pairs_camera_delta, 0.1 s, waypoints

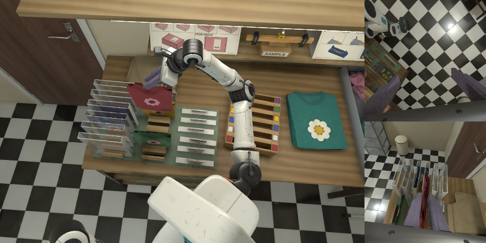R -130 -147 907, -63 25 74, 11 -91 39, 18. L -446 614 743, -2 30 95, -62 75 -25, 128. Base. Camera 1253, -1 -39 -92

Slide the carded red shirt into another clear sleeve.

R: position x=-12 y=+1 z=-17 rotation rx=+0.6 ry=-0.5 rz=+0.3 grip=-17 | L: position x=+0 y=+0 z=+0 rotation rx=-0.2 ry=+0.3 rz=+0.0 | base forward=+0 left=+0 turn_left=+0.1
